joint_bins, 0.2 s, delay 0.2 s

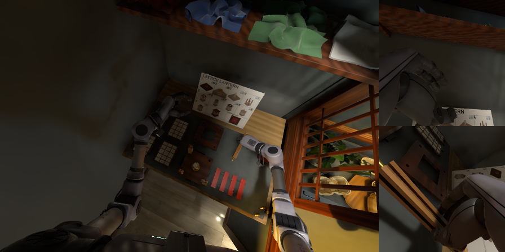R joints 3 25 62 -102 53 72, 467 -306 97, 29 -1 -96, 43 89 12, 15, tips 14 30 124, 22 60 125, 5 60 125, -12 41 58, -27 37 54. L joints 1 3 105 -105 42 156, 509 52 437, 35 -83 -44, -81 -3 -59, 38, tips 15 -21 124, 23 -73 125, 5 -74 126, -11 -40 66, -27 -38 59. Torso joints 712. Base. Camera 215 7 949, 36 5 -93, 13 -99 0

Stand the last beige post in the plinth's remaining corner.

129 115 148 113 118 170 1 128 128 128 128 128 128 128 128 128 128 128 128 128 128 128 128 128 128 128 128 128 100 128 128 128 128 128 128 128 128 128 128 128 128 128 128 128 128 128 128 128
